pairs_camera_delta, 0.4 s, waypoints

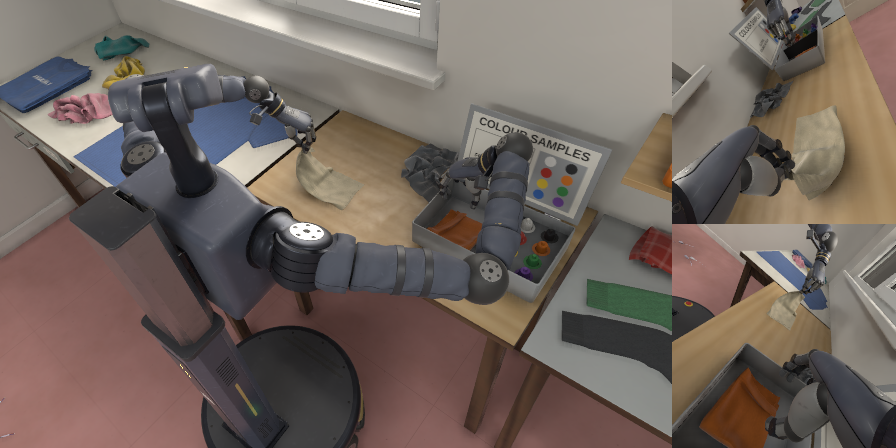R 312 -64 1188, 12 66 74, -76 -42 49, 59, tips 15 10 125, 24 84 126, 6 84 125, -10 40 66, -21 39 59. L -98 -229 1417, 11 66 74, -98 -3 17, 0, tips 16 -51 120, 24 -54 125, 5 -46 120, -10 -43 56, -22 -42 51. Base. Camera 1006, -11 -66 -75

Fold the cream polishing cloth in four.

R: position x=+0 y=+0 z=+0 grip=+1 thumb thumb_x=+0 thumb_y=+0 thumb_z=+0 index index_x=+0 index_y=-1 index_z=+0 middle middle_x=+0 middle_y=+0 middle_z=+0 ring ring_x=+0 ring_y=+0 ring_z=+0 little little_x=+0 little_y=+0 little_z=+0 | L: position x=-17 y=+3 z=+26 rotation rx=+0.9 ry=+5.2 rz=+5.8 thumb thumb_x=+3 thumb_y=-14 thumb_z=-8 index index_x=-3 index_y=+13 index_z=-6 middle middle_x=+0 middle_y=+3 middle_z=-2 ring ring_x=+0 ring_y=+0 ring_z=+0 little little_x=+0 little_y=+0 little_z=+1 | base forward=+0 left=+0 turn_left=+0.0
